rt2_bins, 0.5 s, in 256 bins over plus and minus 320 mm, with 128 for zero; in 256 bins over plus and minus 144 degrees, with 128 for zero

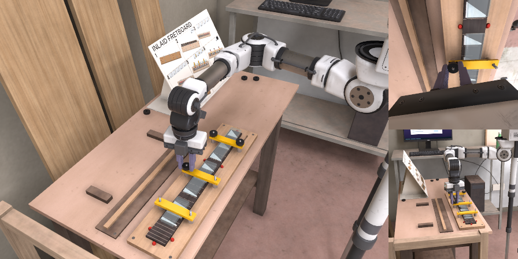R 613 322 58, 0 0 -100, -96 -29 0, 23. Base. Camera 175 887 753, 46 -64 -62, -82 -57 -2

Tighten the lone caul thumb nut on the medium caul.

0 128 128 128 128 128 128 164 128 128 128
